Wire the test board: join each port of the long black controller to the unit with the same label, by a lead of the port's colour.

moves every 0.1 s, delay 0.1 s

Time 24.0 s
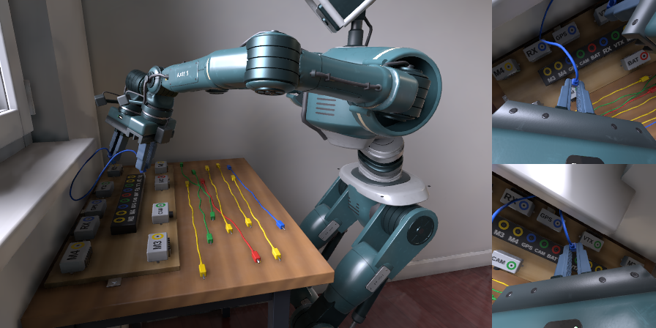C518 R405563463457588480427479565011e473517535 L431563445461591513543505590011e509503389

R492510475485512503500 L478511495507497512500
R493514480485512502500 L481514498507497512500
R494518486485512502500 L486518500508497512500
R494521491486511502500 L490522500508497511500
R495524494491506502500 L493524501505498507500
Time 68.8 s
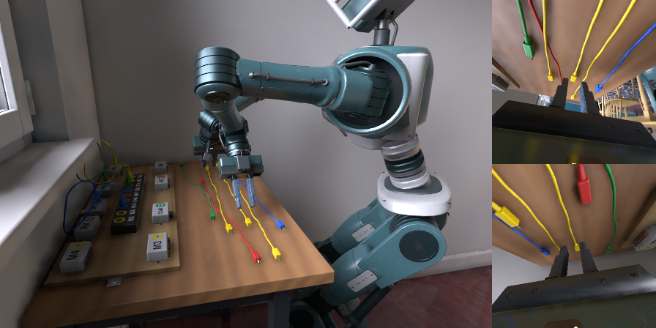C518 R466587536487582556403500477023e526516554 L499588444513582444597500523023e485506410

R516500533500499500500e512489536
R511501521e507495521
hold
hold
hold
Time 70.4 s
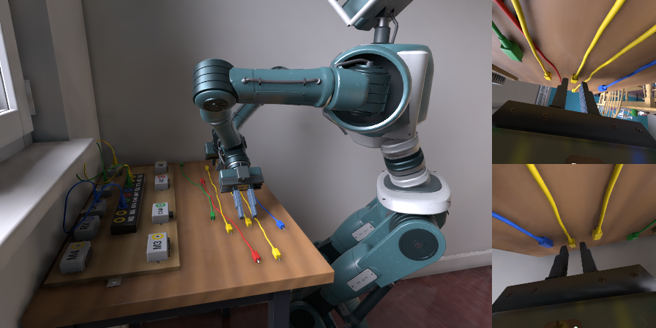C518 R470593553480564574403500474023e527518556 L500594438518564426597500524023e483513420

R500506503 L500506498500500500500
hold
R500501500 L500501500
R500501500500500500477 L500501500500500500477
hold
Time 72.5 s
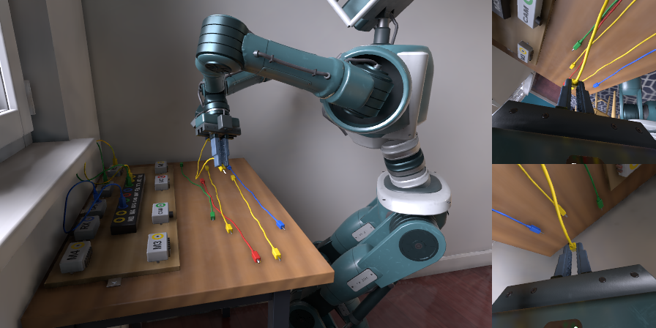C518 R463566549483585550407470519011e531505566 L480562454508587451578525557011e488491411

R488481498487512509500 L469487521508490513500
R487484497487512509500 L466492523508490512500
R484489497488512509500 L465497524508491512500
R481494495488512509500e499501498 L464499524508491513500
R479498494488511509500e498502496 L464500524509490513500
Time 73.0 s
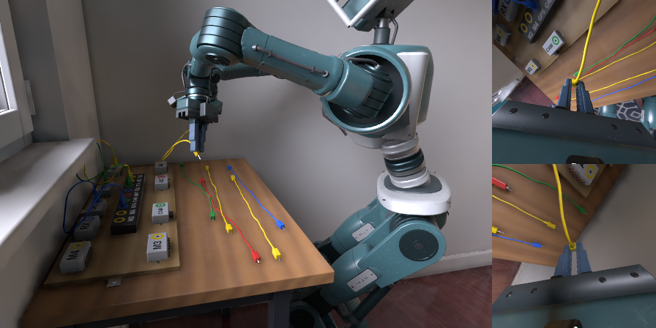C518 R455558547477591533420463547011e531504567 L462557467495594466560530574011e487489416

R478499494488511509500 L464500523509490513500
R478500495487512509500 L464501523508491513500
R477501495487512509500 L464501524508491513500e497503518
R477502494488512509500 L465501525509490513500e498502519
R478502494488512509500 L465502524509490513500e497505519
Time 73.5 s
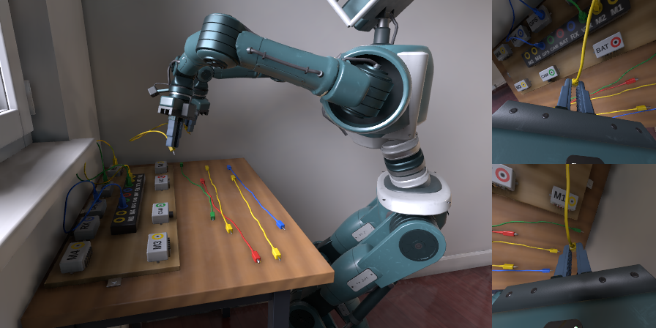C518 R443558544467593517439465571011e529508564 L443558481478595479537528588011e486491425

R478503495488512509500 L465505523508490513500e497508520
R478505495487512509500 L465508524508490513500e497510522
R479508495487512509500 L465510524508491513500e498512523
R480509495488512509500 L465510523508491513500
R480510494488512509500 L467511522508490513500
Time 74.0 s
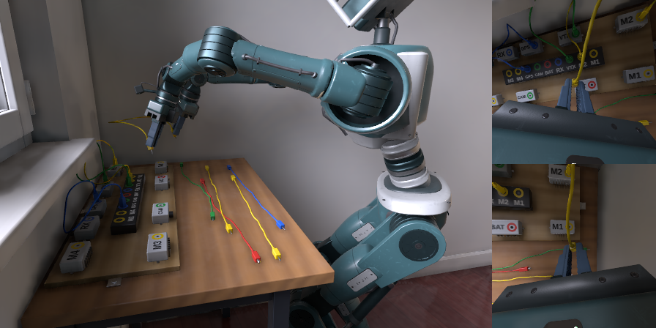C518 R431561541454589505463476590011e528514561 L424561494460591487514520597011e485497438

R481511495488512509500 L469513520509490513500
R483514496488512509500 L473515517509490513500
R485517497488512509500 L478518512508490513500
R489520498488512509500 L483521507508490514500
R491522499488511509500 L488523503507491513500e500512506
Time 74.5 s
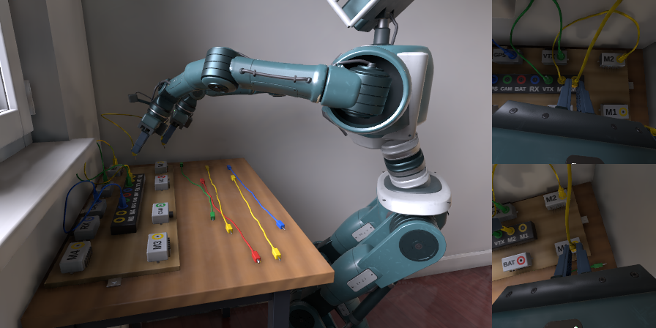C518 R422569539440580497487494599011e528522560 L410570502441580491492504600011e485506447

R493524499493507506500 L492524502505495507500e500513507
R494524500 L494523500502499502500e500514507
R496515499500500500500 L496515498
hold
hold
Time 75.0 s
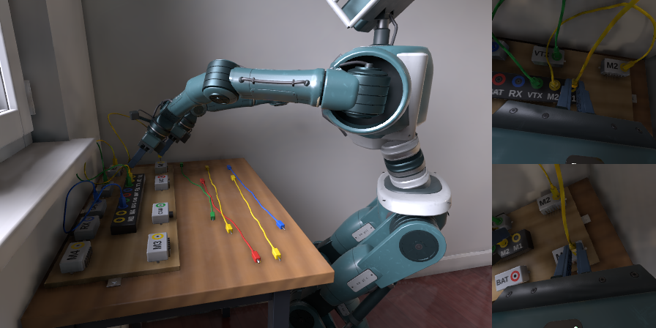C518 R419578539436576495493500600011e528528557 L408579502437577492487499599011e485512449

hold
hold
hold
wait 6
R500501500 L500501500
R500502501 L500503501
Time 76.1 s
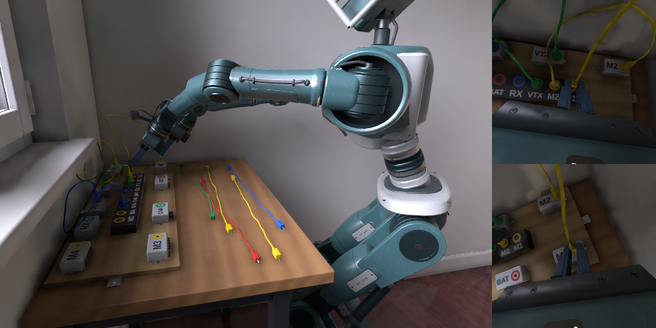C518 R420578539436577495493500600011e528528557 L408579502437577492487499599011e485512449

R500502501 L500506501
R500502502 L501506500
R500503501 L501506500
R500504501 L500505500
R500505500 L500505500
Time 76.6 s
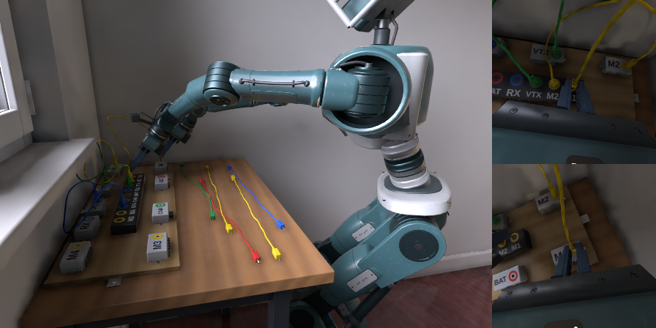C518 R420579539436577495493500600011e528529557 L408582502437577492487499599011e485513450

R500505500 L500505500
R501506499 L500506500
R501507500 L500507500
R501509500 L500508500
R501511500 L501509500
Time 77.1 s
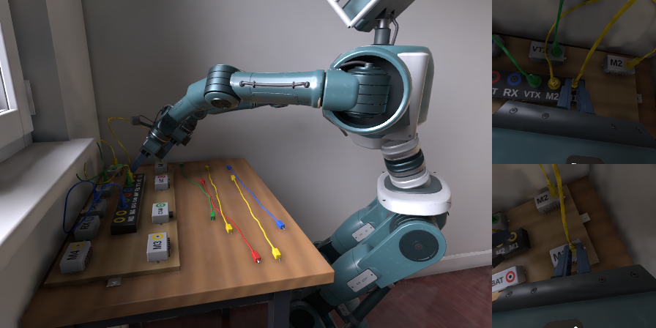C518 R420581539435576495493500600011e528530557 L408584502436577492487499599011e485515450

R501512501500500497500 L501510500
R502512501 L501511500500500498500
R503514501 L502513500500500497500
R503516501501500496500 L502515500499500496500
R503519501 L503517500
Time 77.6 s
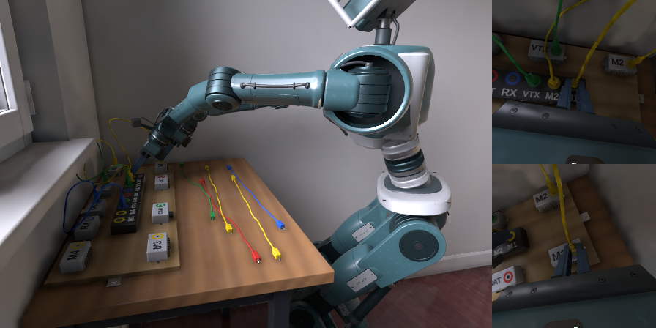C518 R419582539434575495493500600011e528531555 L408585502436576492487499599011e485517451

R504520501500500494500 L503517500500500496500
R504520502 L504518499500500495500
R504521502500501494500 L504521499
R505524502501501493500 L505523499499501494500
R505527502 L505526499
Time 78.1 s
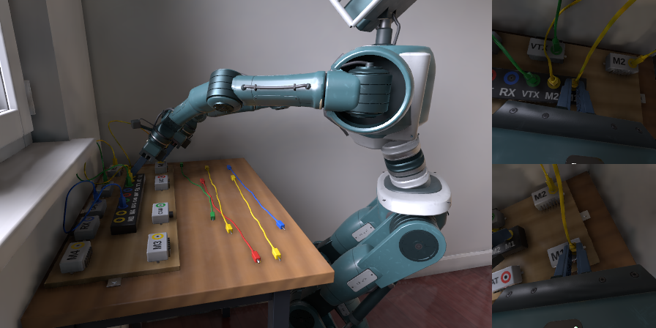C518 R419583539436576495493500600011e527531552 L408586502436577492487499599011e485518451

R497504501499500500500 L497505501500500499500
R497504501499500500500
hold
hold
hold
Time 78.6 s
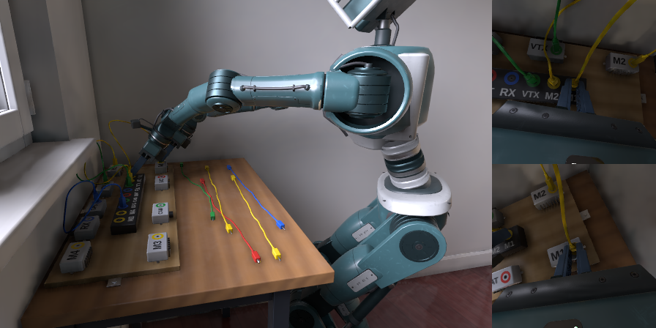C518 R419583539436577495492500600011e528531554 L408586502437577492487500599011e485517451

hold
R497501500 L497502500
R497499501 L497500500
hold
hold
hold
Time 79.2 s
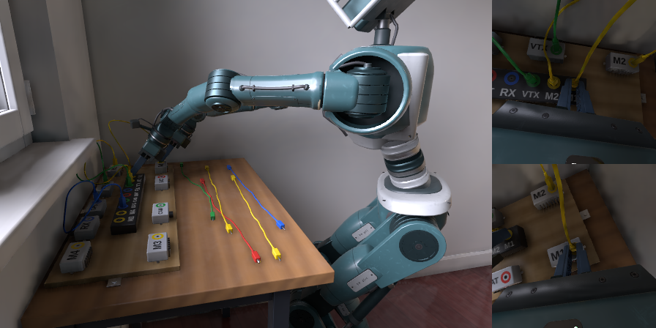C518 R419583539437577495492500600011e527531554 L408586502437578492487500599011e485517450

R496498500e498492497
Re497487497
Re497488497
R496497500e498489498
Re498489497
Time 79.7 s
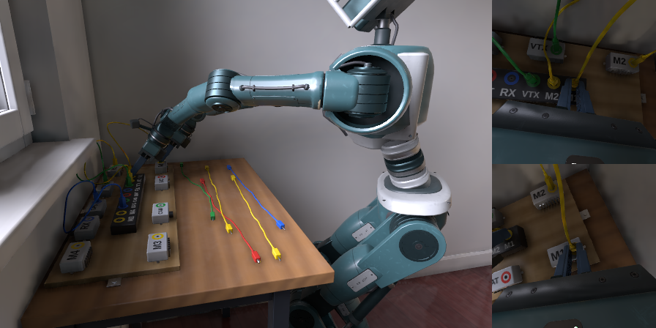C518 R420584539437578495493500600011e526526553 L408586502437578492487500599011e485517451

R496497499e498490496
Re498490495
Re499490495
R496496499500499503500e497491496
R495496498e497492494
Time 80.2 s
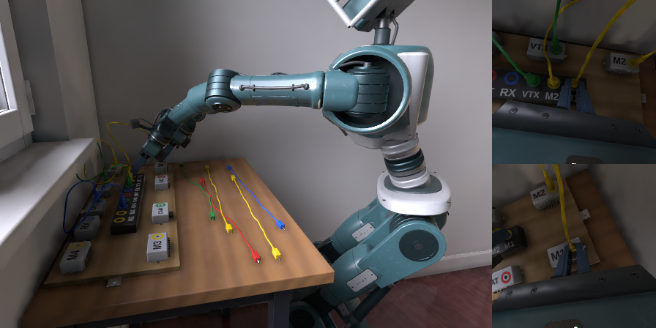C518 R420584540438578495493500600011e526521551 L408586502437578492487500599011e485517451

Re498492493
hold
hold
hold
R500500500500500500500 L500501500500500500500
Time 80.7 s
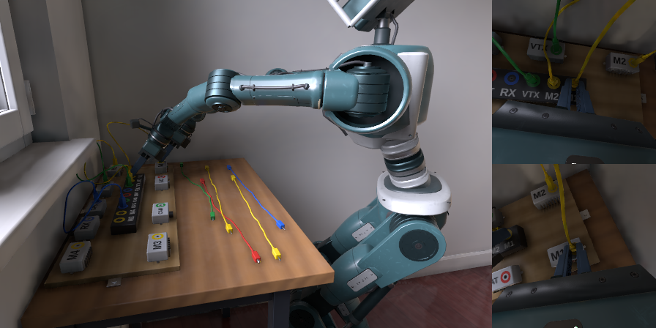C518 R420584540438578496493500600011e525519549 L408586502437578492487500599011e485517451

hold
hold
hold
R499501500500500500512 L499501500500500500512
hold
hold
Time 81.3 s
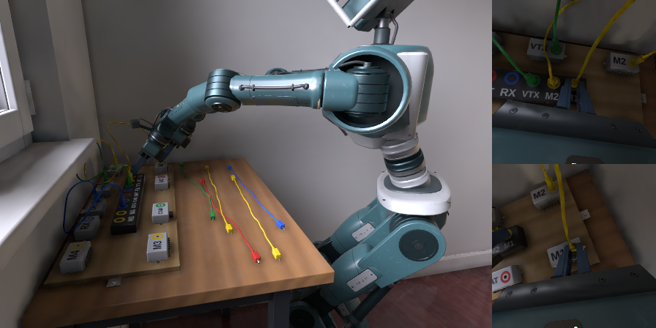C518 R420584540438578496493500600018e525520549 L407586502437578492487500599020e485517451

hold
R501497500 L501497500
R505486500500500502500 L507488501500500501500
R511473500500499502500e507464526 L514477502
R518470501503495498500e508467527 L520472501498504497500
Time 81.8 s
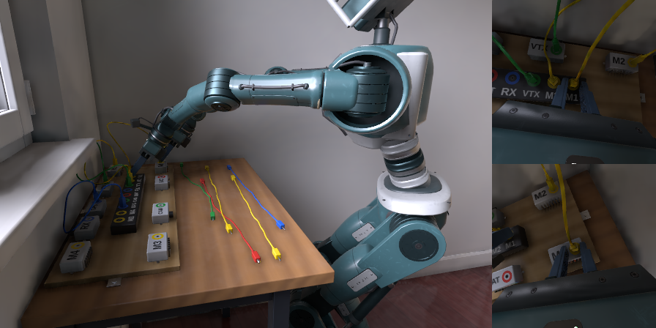C518 R421580540436577496492499600023e526511555 L409583502437577492487500599023e484512448

R520474501508490495500e509476523 L523475497495508492500
R520481501511487493500e508486519 L528480491494510489500
R520485501511486493500 L533484486494510489500
R521489501511486493500 L536488482493510489500
R522492501511487493500 L538490479493510489500e502481472
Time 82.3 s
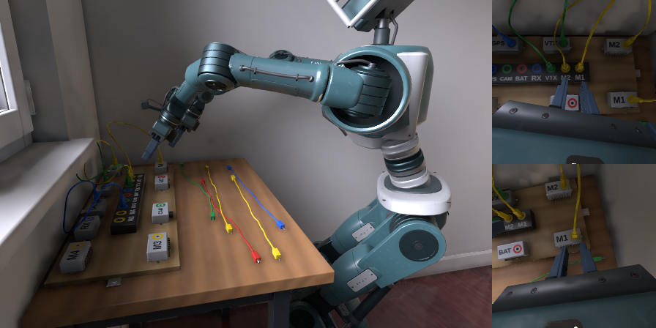C518 R432569540445583497472485595023e531501564 L425571498447585493503510599023e484500435

R522494501511487492500 L539492477493510489500e503483472
R522494501511487492500 L540493476493510488500e504485472
R522496500510486493500 L540496477494510488500e505488472
R522498501510486493500 L540498477494510489500
R522500501511487493500 L541500476493510489500
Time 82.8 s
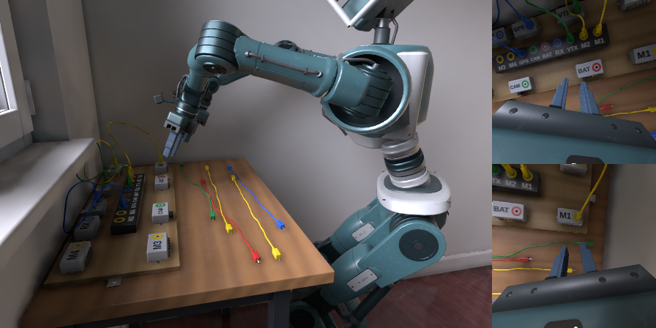C518 R445566540458591503444472578023e534494567 L448567484465593491527520594023e486493420

R522500501511487493500 L541501476493510489500
R523500500511487493500 L541501476493510489500e506495480
R523500500511487493500 L540501476493510488500e506495482
R523501500511487492500 L540501476493510488500e506496482
R522501501511487492500 L541502476493511489500
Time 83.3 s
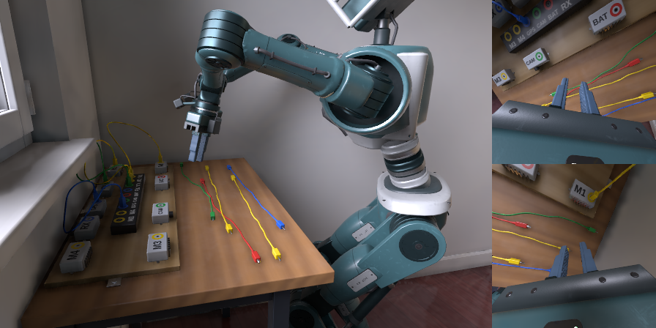C518 R457566541468594512426467558023e536488567 L467567472480597484547524585023e489490409

R522503501511486493500e502498503 L541503477493511489500
R521504501511486493500e502500504 L540503477493510489500
R520507500511487493500e500499499 L539506477493510489500
R519509500511487493500e499496494 L539510477493510489500
R519512500511487493500 L539513477493510489500
